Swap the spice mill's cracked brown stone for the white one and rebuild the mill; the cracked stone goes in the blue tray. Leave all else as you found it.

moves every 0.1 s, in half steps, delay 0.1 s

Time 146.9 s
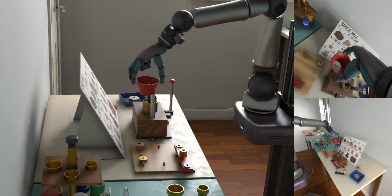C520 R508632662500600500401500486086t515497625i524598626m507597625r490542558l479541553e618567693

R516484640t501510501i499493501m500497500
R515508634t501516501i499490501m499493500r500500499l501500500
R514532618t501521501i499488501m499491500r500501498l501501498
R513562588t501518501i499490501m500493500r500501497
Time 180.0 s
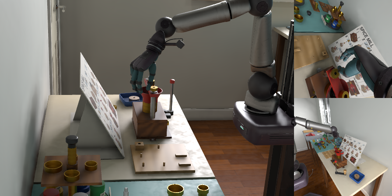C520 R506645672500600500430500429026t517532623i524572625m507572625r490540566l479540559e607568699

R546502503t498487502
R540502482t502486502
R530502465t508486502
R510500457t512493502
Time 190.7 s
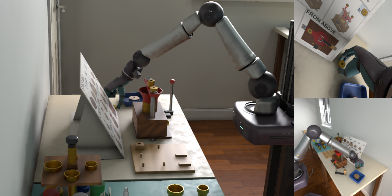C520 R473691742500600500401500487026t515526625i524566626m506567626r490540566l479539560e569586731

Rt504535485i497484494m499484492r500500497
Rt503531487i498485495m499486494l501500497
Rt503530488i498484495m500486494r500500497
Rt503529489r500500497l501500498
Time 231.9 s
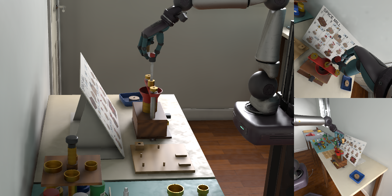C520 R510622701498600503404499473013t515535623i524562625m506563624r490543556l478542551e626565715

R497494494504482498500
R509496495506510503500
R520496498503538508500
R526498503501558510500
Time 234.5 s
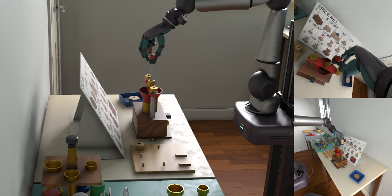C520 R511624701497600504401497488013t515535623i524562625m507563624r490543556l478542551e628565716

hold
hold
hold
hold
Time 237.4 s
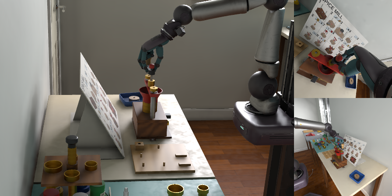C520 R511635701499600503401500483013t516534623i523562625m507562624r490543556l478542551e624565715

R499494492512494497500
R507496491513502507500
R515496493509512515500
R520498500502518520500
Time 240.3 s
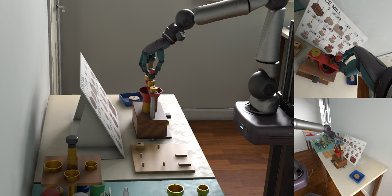C520 R512639701498600504400498497013t516534623i523562625m506562624r490543556l478542551e626565715

R496506502500482502500
R492512501500466500500
R494512501500470500500
R496510504
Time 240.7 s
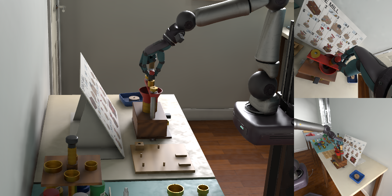C520 R512640701497600504400497493013t515534623i523561625m506562624r490543556l478542551e625565715

hold
R502502502
hold
hold
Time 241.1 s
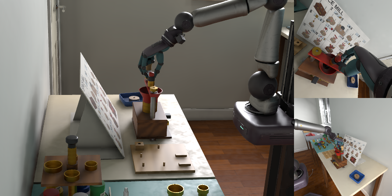C520 R511641701497600504401497488013t515534623i523561625m506562624r490543556l478542551e624565715

hold
Rt501515496i499492498m500494498
R502496500t500505498i500497499m500498499
R502492502t500499500i500501500m500501500
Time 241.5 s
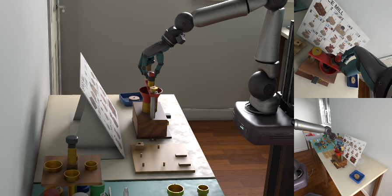C520 R511641701497600504401497488013t515534624i524562625m506562624r490543556l478542551e624565715

R502486502t500497500i500503500m500503500
R501466506t500496500i500505500m500505500
R501444510t500485500i500514500m500514500r500498504l500498504
R501420512i500512500m500511500r500499504l500499503
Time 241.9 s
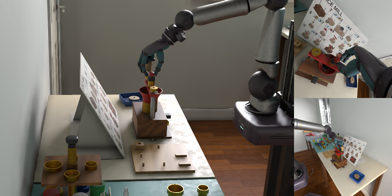C520 R511638701497600504401497488021t515530624i524566625m506566624r490543556l478542551e625565715

R501404512r500498507l500498506
R511398511t500496500m500502500l500499503
R523400510m500501501r500500503l500500502
R533416509t500500501r500500502l501500502e532502517
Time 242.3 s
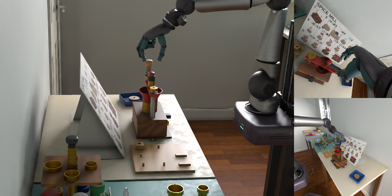C520 R512623703497600504401497488044t515517624i524576625m506576625r490541563l478539556e628565716

R535432508r500500502l501499502
R525456507l501499502
R516474506r500500502l500500502
hold
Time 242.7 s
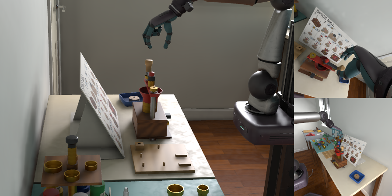C520 R517612704496600504401497488045t515517625i524576625m506577625r490541565l479539559e633565718

hold
hold
hold
hold
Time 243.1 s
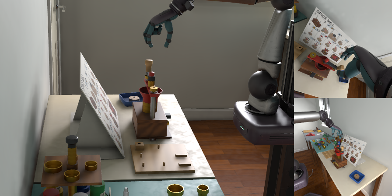C520 R517611704497600504401497488045t515517625i524576625m506577625r490541566l479539560e634565719

hold
hold
hold
hold
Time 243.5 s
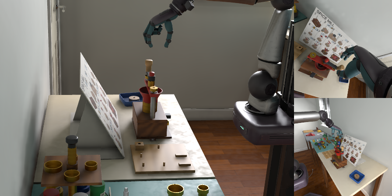C520 R517612704497600504401497488045t515517625i524576625m506577625r490541566l479539560e634565719

done
